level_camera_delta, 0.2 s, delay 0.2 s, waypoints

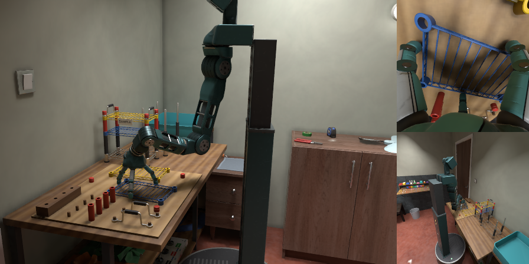R -253 578 1327, 0 100 0, 86 0 -51, 148, tips 0 -90 149, 80 46 148, -80 46 148. Base. Camera 603, 0 24 97, 100 -2 0

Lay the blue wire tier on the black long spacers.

R500499500501500501494t500509503i482490508m518490508
